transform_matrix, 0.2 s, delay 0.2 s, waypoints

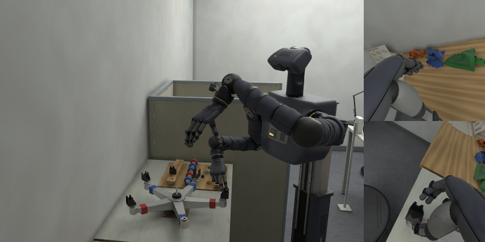R 247 -211 913, -18 13 -97, 57 82 1, 44, tips 15 17 124, 23 76 125, 6 76 126, -10 41 66, -21 40 59. L 546 96 1280, 0 0 -100, -100 0 0, 96, tips 15 12 123, 21 -106 124, 4 -106 125, -13 -107 122, -28 -104 102. Base. Camera 1134 1150 1672, -42 -87 -26, -90 43 0
right matrix: -0.800 0.572 -0.179 0.247 0.557 0.820 0.131 -0.211 0.222 0.005 -0.975 0.913; gripper: 0.044; thumb: 0.015 0.017 0.124; index: 0.023 0.076 0.125; middle: 0.006 0.076 0.126; ring: -0.010 0.041 0.066; little: -0.021 0.040 0.059
left matrix: 0.000 -1.000 -0.001 0.546 -1.000 0.000 0.000 0.096 0.000 0.001 -1.000 1.280; gripper: 0.096; thumb: 0.015 0.012 0.123; index: 0.021 -0.106 0.124; middle: 0.004 -0.106 0.125; ring: -0.013 -0.107 0.122; little: -0.028 -0.104 0.102
base: 0.000 0.000 0.000

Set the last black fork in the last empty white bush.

right matrix: -0.801 0.570 -0.181 0.228 0.554 0.822 0.132 -0.290 0.224 0.005 -0.975 0.936; middle: 0.006 0.077 0.126; ring: -0.010 0.040 0.066; little: -0.021 0.039 0.059
left matrix: 0.000 -1.000 0.000 0.546 -1.000 0.000 0.000 0.096 0.000 0.000 -1.000 1.280
